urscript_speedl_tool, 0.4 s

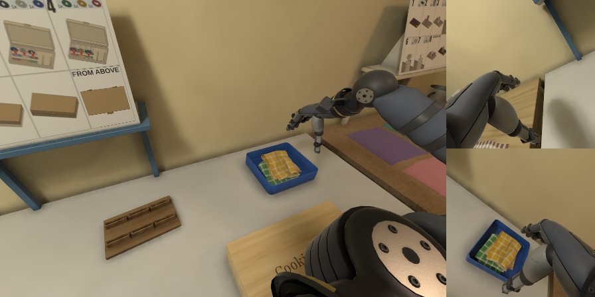R 242 332 480, -3 100 6, -41 -6 91, 96, tips 15 -12 123, 21 106 124, 4 106 126, -12 107 122, -28 101 104. L -625 409 28, -31 88 35, 58 47 -66, 96, tips 15 12 123, 21 -106 124, 4 -106 125, -13 -107 121, -29 -104 102. Base. Head -42 38. Camera 572, 0 62 79, 100 0 0

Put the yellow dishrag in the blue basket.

speedl(in_tool([0.013, -0.027, -0.017, -0.09, -0.01, -0.01]), a=5) # right
rq_move(0) # right
set_thumb([0.000, 0.000, 0.000]) # right
set_index([0.000, 0.000, 0.000]) # right
set_middle([0.000, 0.000, 0.000]) # right
set_ring([0.000, 0.000, 0.000]) # right
set_little([0.000, 0.000, 0.000]) # right
speedl(in_tool([0.000, 0.000, 0.000, 0.00, 0.00, 0.00]), a=5) # left
rq_move(0) # left
set_thumb([0.000, 0.000, 0.000]) # left
set_index([0.000, 0.000, 0.000]) # left
set_middle([0.000, 0.000, 0.000]) # left
set_ring([0.000, 0.000, 0.000]) # left
set_little([0.000, 0.000, 0.000]) # left
set_base([0.000, 0.000, 0.000])
set_head([0.00, 0.00])
